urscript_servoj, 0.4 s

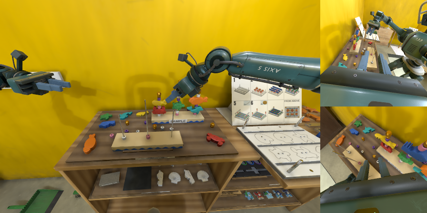R joints 116 44 -98 104 -74 54 6, 512 -69 212, 38 54 -75, 82 -58 0, 27. L joints 102 56 -98 47 -4 105 -86, 509 332 272, -10 -98 -15, -99 11 0, 27. Torso joints 279. Base. Camera 119 -5 410, 86 -4 -52, -5 -100 0
servoj([2.0214, 0.7638, -1.7143, 1.8106, -1.2859, 0.9420, 0.1012]) # right
rq_move(192) # right
servoj([1.7793, 0.9689, -1.7084, 0.8265, -0.0674, 1.8358, -1.5059]) # left
rq_move(192) # left
set_torso([0.279])
set_base([0.000, 0.000, 0.0000])

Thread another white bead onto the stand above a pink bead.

servoj([1.6488, 0.7625, -1.5465, 1.5465, -1.0047, 1.0498, -0.7635]) # right
servoj([1.7797, 0.9680, -1.7081, 0.8248, -0.0670, 1.8373, -1.5053]) # left
set_base([0.000, 0.000, -0.0001])
